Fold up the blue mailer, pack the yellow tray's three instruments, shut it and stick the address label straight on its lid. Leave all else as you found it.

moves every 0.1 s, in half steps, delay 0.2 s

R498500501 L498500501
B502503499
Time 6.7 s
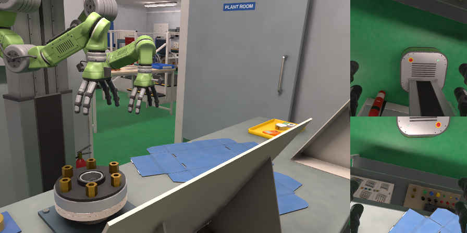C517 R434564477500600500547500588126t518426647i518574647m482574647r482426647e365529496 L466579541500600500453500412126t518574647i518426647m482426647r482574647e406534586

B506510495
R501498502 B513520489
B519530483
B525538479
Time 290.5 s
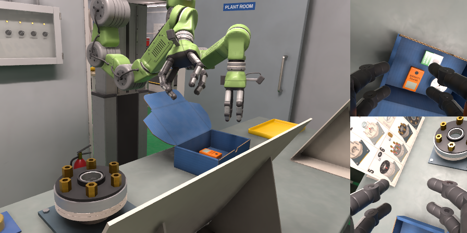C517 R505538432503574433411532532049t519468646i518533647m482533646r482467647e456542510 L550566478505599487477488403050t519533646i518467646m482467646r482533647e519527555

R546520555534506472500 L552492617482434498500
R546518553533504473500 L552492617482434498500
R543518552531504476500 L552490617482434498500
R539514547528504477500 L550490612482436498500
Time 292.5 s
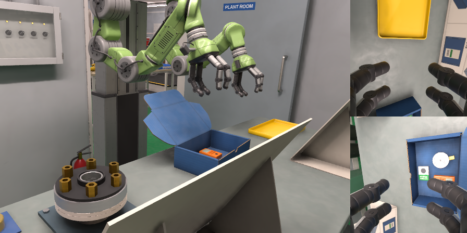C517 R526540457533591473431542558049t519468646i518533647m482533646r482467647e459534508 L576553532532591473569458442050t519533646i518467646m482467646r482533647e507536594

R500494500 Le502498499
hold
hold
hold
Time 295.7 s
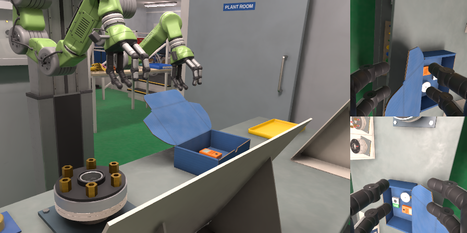C517 R468535441535591475427542553049t519468646i518533647m482533646r482467647e398529488 L512549519534591475573458446050t519533646i518467646m482467646r482533647e440532577

R501554553496500495500 L491552493492498490500t500496499i500505499m500505499r500494499
R504568569495500493500 L498552488492500490500t500498500i500502500m500502500r500498500
R507576576495500493500 L515548482495500493500i500503500m500503500r500497500
R509576571496500495500m500499500r500501500 L528542479t500495500i500508499m500508499r500492499
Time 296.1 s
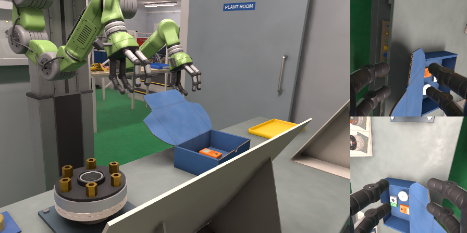C517 R469541447536590474428545553049t519468646i518533647m482533646r482467647e395535492 L512556519538588473572453448048t519532646i518468646m482468646r482532646e436537580

R513564551496500495500 L534536477t500500501i500499500m500499500r500500501
R515552529t500502500i500497500m500497500r500503500 L532532477t500496500i500505500m500505500r500495500
R521540505t500503499i500495499m500496499r500504499 L522518483t500499500i500500501m500500501r500500501
R527536488t500507499i500490498m500491498r500509498 L512506491t500497499i500503500m500503500r500496499
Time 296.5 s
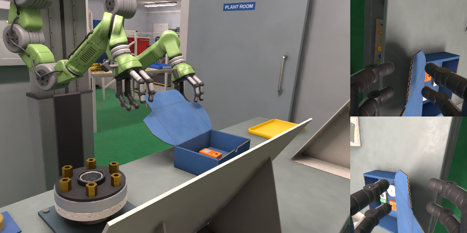C517 R471556461539587471429549551049t519468646i518533647m482532647r482468647e386545500 L517565514540587471570450449039t519528646i518473646m482473646r482526646e437540578

R530534478t500503500i500497500m500497500r500502500 L505496496t500493498i500509498m500509498r500490497
R528530477t500502500i500496500m500496500r500504500 L505492496t500496500i500504500m500504500r500496500
R522520483499498498500t500500501i500501501m500500501r500500501 L507490495499500498500i500503501m500503501
R514508491t500502500i500497500m500497500r500503500 L505492496t500498501i500502501m500502501r500499501
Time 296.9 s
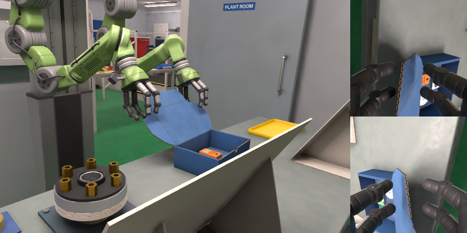C517 R477565459540587471430549551037t519473646i518526646m482526645r482474645e388547499 L521567512540587471570450449033t519525646i518476646m482476646r482522646e440541576

R508498493t500506499i500491498m500492498r500508498 L505490496t500497501
R504492494t500504500i500496500m500497500r500504500 L505490496t500496500i500504500m500504500r500496500
R505490496t500503501m500498501r500502501 L505490496497500499500t500496500i500504500m500504500r500496500
R505490496t500501500i500498500m500499500r500501500 L505490496t500498500i500502500m500502500r500498500
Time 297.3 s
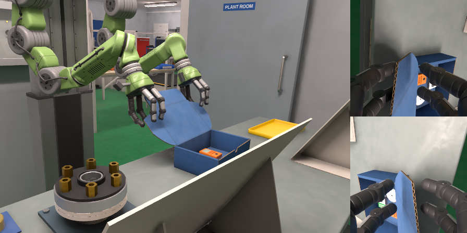C517 R481567457540587471429550550032t519475646i518523646m482523646r482477646e390547498 L522566510541586471570450449025t519521646i518480646m482480646r482519646e442540575

R507490495499500498500t500506499i500491498m500491498r500509498 L505490496t500495499i500507498m500507498r500493498
R505490496t500504500i500497500m500497500r500504500 L507490495t500493497i500511496m500510496r500490496
R505492496i500498501m500498501r500502501 L507490495t500491497i500514495m500514495r500487495
R505490496t500503501i500499502m500499502r500501502 L505490496t500496499i500507498m500507498r500494498
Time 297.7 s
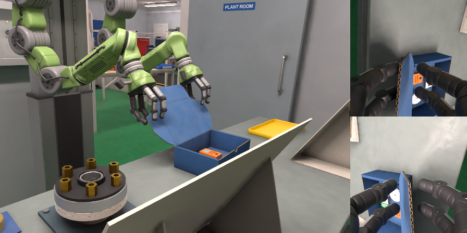C517 R482566455541586471430550550023t519479646i518518645m482519645r482481645e392546497 L524564509541586470570449450017t519517646i518484646m482484646r482515646e443540574

R505492496t500504500i500497501m500497501r500503501 L504490494t500497499i500505498m500506498r500495498
R505490496t500505500i500496500m500496500r500504500 L503490497499500498500t500497498i500505497m500507497r500493497
R505490496499500498500t500505500i500495500m500495500r500505500 L501494497t500494498i500508497m500510496r500490497
R505490496t500502500i500496499m500497499r500504499
